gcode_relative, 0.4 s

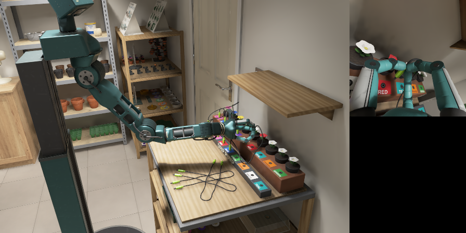R 765 -173 171, 92 -40 -6, -36 -88 30, 2, tips 0 -14 137, 4 2 136, -8 5 135. Base. Camera 115 -1185 808, 23 87 -43, 96 -28 -5

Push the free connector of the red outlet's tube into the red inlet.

G91 G1 X0.0 Y0.0 Z-19.4 A0.5 B0.0 C0.0 S0.0
